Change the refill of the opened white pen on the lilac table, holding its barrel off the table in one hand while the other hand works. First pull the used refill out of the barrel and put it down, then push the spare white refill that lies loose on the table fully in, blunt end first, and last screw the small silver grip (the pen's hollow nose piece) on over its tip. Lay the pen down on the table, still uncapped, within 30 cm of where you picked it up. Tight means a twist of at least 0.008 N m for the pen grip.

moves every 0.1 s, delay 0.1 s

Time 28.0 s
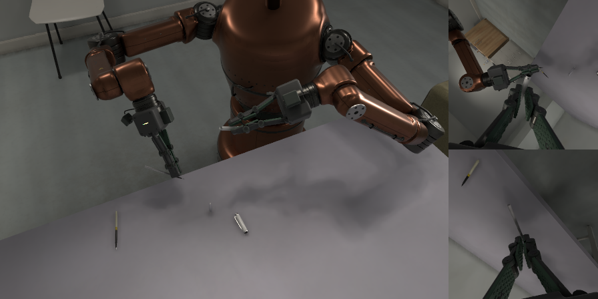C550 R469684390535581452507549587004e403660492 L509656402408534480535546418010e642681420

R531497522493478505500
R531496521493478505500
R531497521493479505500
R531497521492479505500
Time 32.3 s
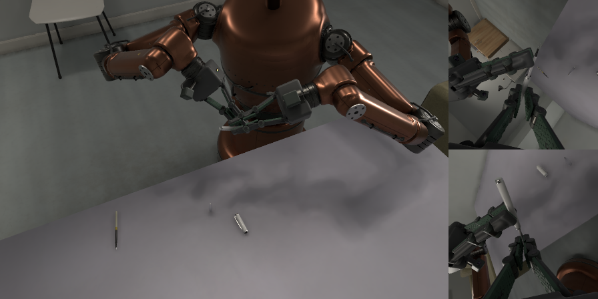C550 R510665414564569468426567495004e410663482 L509656402408534480535546418010e642681420

R494492494
R496495497
hold
R498497498
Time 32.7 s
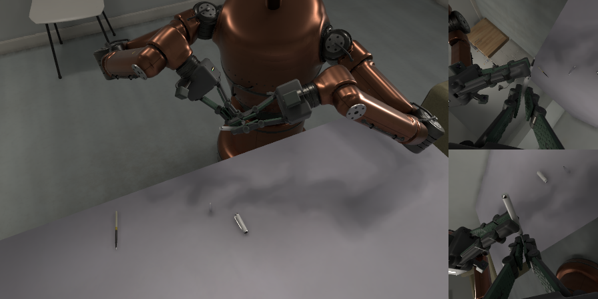C550 R508663412564570468425566495004e411663482 L508655401408534480535546418010e642681420

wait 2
R500499500
R501501502499501500514
hold
R501501502
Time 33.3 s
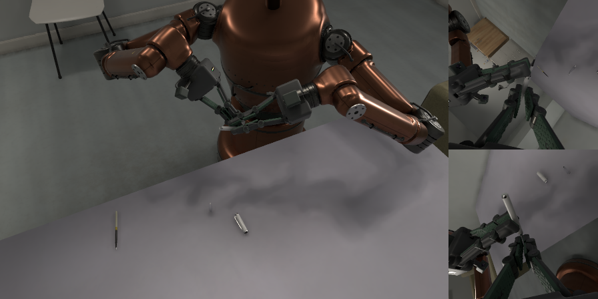C550 R509663412564570468425566495008e411663482 L509656402408534480535546418010e642681420

hold
hold
hold
R496495503500500500510
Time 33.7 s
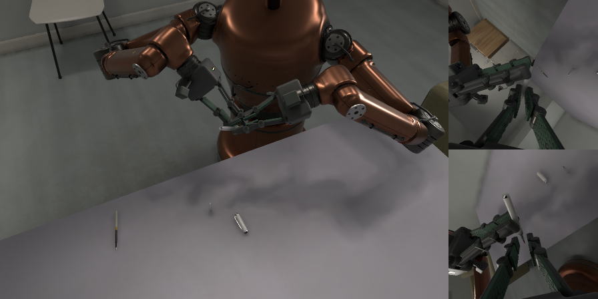C550 R509663412564570467425566495020e411663482 L509656402408534480535546418010e642681420

R491489505
R482480509
R476476509500499501500
R476482503500497505500 L501501499502499500500
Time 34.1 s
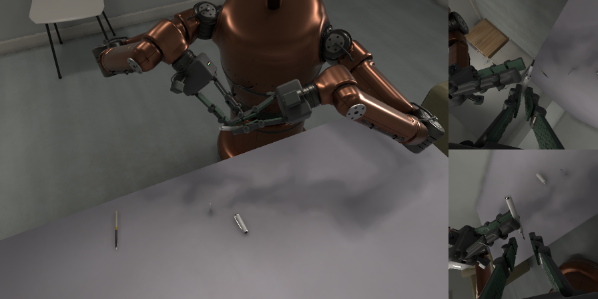C550 R503658415564570467425566495030e408660485 L509656402408534480535546418010e642681420

R481493493499494509500 L503502496505497501500
R488508480499491515500 L506505492511494501500
R492517471499489518500 L508506489516492501500
R494522466499488519500 L509507487519490501500
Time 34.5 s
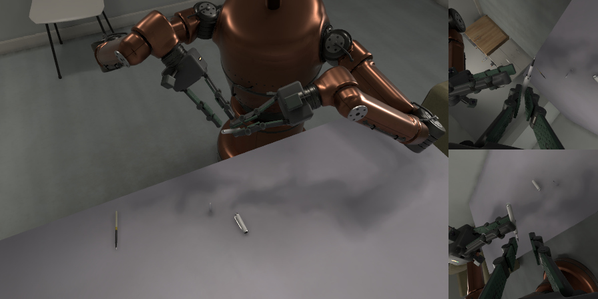C550 R498658409556578473417554486030e412655480 L510657400409536479539555426010e643681421

R494523465500488519500 L510508486520489502500
R494524465500487519500 L510509485520489502500
R494524465500487519500 L510509486520489502500
R495524466501486519500 L510508486520489502500
